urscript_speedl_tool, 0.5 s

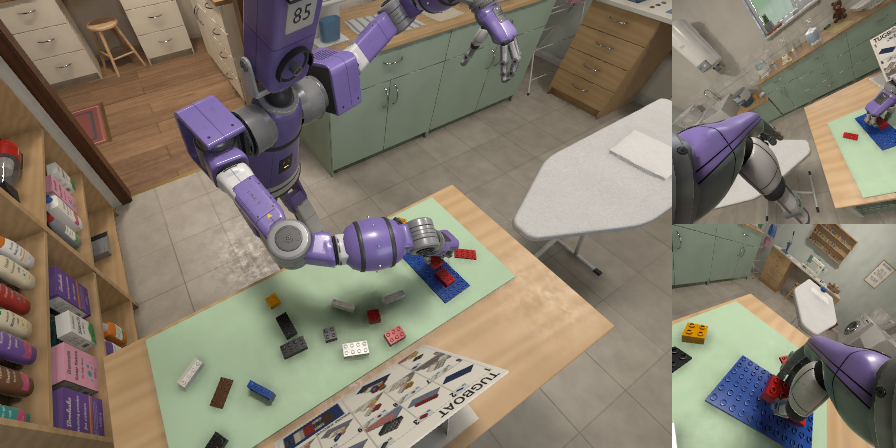R 251 794 500, 0 100 0, 84 0 54, 26, tips 15 26 124, 24 67 125, 7 67 125, -10 43 56. L 369 430 834, 0 100 0, -71 0 71, 96, tips 15 12 123, 21 -106 124, 4 -106 125, -13 -107 122. Base. Camera 1729, -3 79 62, 100 3 0

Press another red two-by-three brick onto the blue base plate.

speedl(in_tool([0.003, 0.011, 0.014, 0.00, 0.01, -0.03]), a=5) # right
rq_move(226) # right
set_thumb([0.003, 0.000, 0.000]) # right
set_index([0.000, 0.000, 0.000]) # right
set_middle([0.000, 0.000, 0.000]) # right
set_ring([0.000, 0.000, 0.000]) # right
speedl(in_tool([0.000, 0.000, 0.000, 0.00, 0.00, 0.00]), a=5) # left
rq_move(0) # left
set_thumb([0.000, 0.000, 0.000]) # left
set_index([0.000, 0.000, 0.000]) # left
set_middle([0.000, 0.000, 0.000]) # left
set_ring([0.000, 0.000, 0.000]) # left
set_base([0.000, 0.000, 0.000])
